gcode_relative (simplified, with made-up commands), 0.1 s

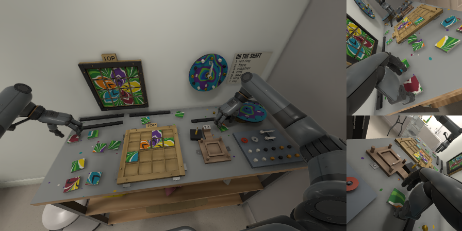R 536 -383 45, 0 0 -100, -16 99 0, 59, tips 16 9 124, 27 85 125, 6 84 125, -13 40 67. L 623 391 48, -1 0 -100, -6 100 0, 59, tips 17 -9 124, 27 -84 125, 6 -84 125, -13 -40 67. Base. Camera 132 -17 547, 71 -15 -69, -21 -98 0

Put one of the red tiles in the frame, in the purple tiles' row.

T1 G91 G1 X0.0 Y0.0 Z0.0 A0.0 B0.0 C0.0 S59.2
T2 G91 G1 X0.2 Y0.2 Z-0.3 A0.0 B0.0 C0.0 S59.0
